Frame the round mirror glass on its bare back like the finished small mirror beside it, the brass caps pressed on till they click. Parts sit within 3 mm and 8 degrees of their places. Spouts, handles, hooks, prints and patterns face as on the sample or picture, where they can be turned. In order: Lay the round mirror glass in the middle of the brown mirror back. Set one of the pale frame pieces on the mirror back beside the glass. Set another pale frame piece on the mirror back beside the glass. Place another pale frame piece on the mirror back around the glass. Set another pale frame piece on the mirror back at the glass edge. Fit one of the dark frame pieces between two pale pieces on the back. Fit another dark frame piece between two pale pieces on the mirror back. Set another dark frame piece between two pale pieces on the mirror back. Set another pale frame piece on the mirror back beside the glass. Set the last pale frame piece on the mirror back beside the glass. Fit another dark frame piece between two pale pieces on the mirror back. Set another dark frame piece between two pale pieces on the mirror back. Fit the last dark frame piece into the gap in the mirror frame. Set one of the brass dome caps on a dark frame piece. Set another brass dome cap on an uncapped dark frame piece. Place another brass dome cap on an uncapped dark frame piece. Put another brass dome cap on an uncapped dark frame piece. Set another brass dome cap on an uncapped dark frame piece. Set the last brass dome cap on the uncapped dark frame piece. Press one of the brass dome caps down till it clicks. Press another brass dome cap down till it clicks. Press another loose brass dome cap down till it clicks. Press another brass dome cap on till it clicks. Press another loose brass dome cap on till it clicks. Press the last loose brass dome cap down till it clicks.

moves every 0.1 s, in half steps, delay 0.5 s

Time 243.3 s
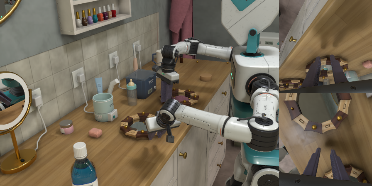C523 R524663589491600503453493588030e565608650 L505669517480576561405500469029e580619432

R557488593503534507500e575470569
R563492592502532504500e579488566
R566496589500530500500
R568500588498528499500
R568502588498526499500
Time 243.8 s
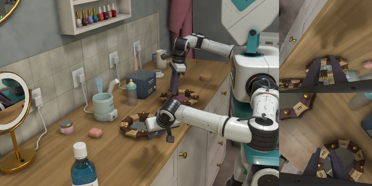C523 R536658611484598509487489599030e577606670 L505669517480576561405500469029e581619432

R569504586498522499500
R570506587498520499500
R570506587498520499500
R570506584498522499500
R570506584499522497500
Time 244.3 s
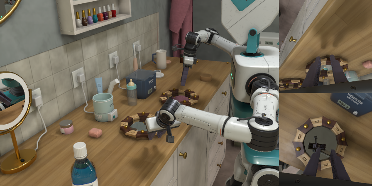C523 R554657636484598514517489598030e600604688 L505669517480576561405500469029e581619432

R570506584498520499500
R570506587498520499500
R570506587500522500500
R569506586500522500500
R570506584498520499500
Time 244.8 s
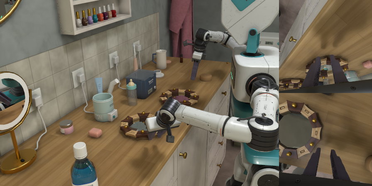C523 R573658659486598514536492593030e631612699 L505669517480576561405500469029e581619432

R570506584498520499500e589512460
R570506584500522500500e585492455
R570506584500522500500e578472452
R569504586500520500500e564462451
R569506589500522500500e550468458
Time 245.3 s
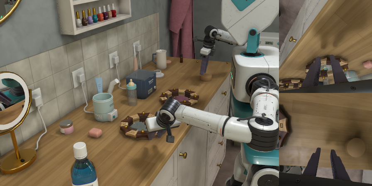C523 R594660685489598514555494583030e668622692 L505669517480576561405500469029e581619432

R568506588500524500500e533490471
R565506588500524500500
R561508591502526501500
R560510592506528502500
R559510594508530503500e505506496
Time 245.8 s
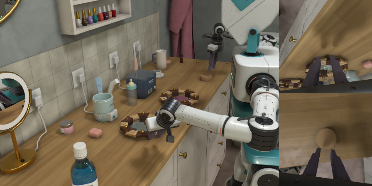C523 R611661707491599514569495572030e685618682 L505669517480576561405500469029e580618432

R557510597511530502500
R553510600512532503500
R550510600512534503500
R550510600512534503500e482506517
R548512599512534503500e477510521
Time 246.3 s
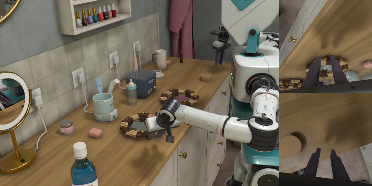C523 R628663732494598517585496553030e691615677 L505669517480576561405500469029e580619432

R547512601514536504500e468504527
R549512602514536504500e461502532
R547510601512536503500 Le498502503
R546508600512534503500e441502541
R544510594512532503500e433506538
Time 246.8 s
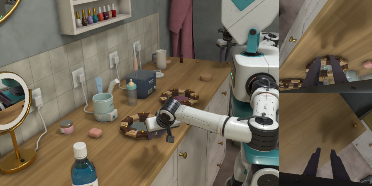C523 R644666759498596528597495524030e688616679 L505669517480576561405500469029e581618432

R533508575511526502500
R520504551509518501500
R506502528506510502500
R498500511
hold
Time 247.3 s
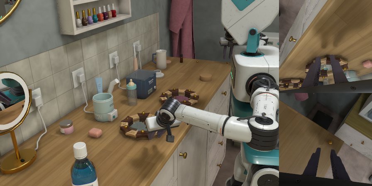C523 R658669786505593536600498491030e676616688 L505668517480576561405500469029e580618432

hold
hold
hold
hold
hold
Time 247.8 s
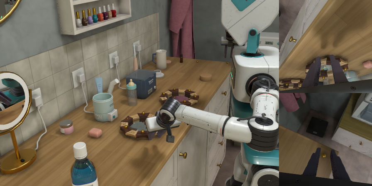C523 R662670795508591540598500479030e665617694 L505669517480576561405500469029e580619432

hold
R498514499
R497530498
R498538499
R501540498
R499532497
R498522499
R500512500
